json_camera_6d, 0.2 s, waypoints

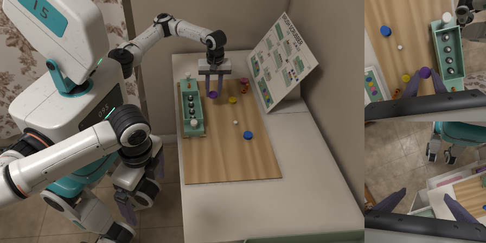R -88 183 710, 2 68 73, 42 -67 61, 128. L 134 -122 1242, 4 68 73, -100 2 4, 36. Base. Camera 926, -2 -68 -73
{"right": {"position": [-0.088, 0.183, 0.710], "rotation": [-0.907, -0.294, 0.301, 0.421, -0.672, 0.609], "gripper": 0.128}, "left": {"position": [0.134, -0.122, 1.242], "rotation": [-0.014, 0.732, -0.681, -0.999, 0.016, 0.037], "gripper": 0.036}, "base": [0.000, 0.000, 0.000]}

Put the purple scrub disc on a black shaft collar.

{"right": {"position": [-0.088, 0.183, 0.710], "rotation": [-0.907, -0.293, 0.302, 0.421, -0.672, 0.610], "gripper": 0.128}, "left": {"position": [0.071, -0.132, 1.250], "rotation": [0.096, 0.722, -0.685, -0.995, 0.084, -0.051], "gripper": 0.026}, "base": [0.000, 0.000, 0.000]}
